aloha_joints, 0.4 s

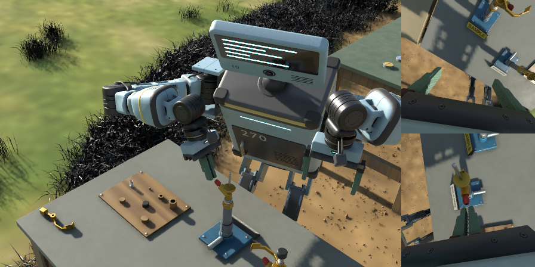R joints 128 40 -74 120 -79 80 -169, 435 -70 1038, 13 41 -90, 95 -31 0, 4. L joints 162 46 -99 95 -58 108 -128, 461 258 1165, 0 0 -100, 0 -100 0, 110. Torso joints 364. Base. Camera 1371 334 1914, -74 -35 -58, -43 90 2
[2.833, 0.794, -1.733, 1.654, -1.019, 1.887, -2.234, 1.00, 2.234, 0.699, -1.297, 2.093, -1.374, 1.392, -2.953, 0.04, 0.364, 0.000, 0.000, 0.000]

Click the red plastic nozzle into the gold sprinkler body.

[2.833, 0.794, -1.734, 1.653, -1.020, 1.887, -2.235, 1.00, 2.231, 0.685, -1.302, 2.086, -1.383, 1.388, -2.948, 0.00, 0.364, 0.000, 0.000, 0.001]
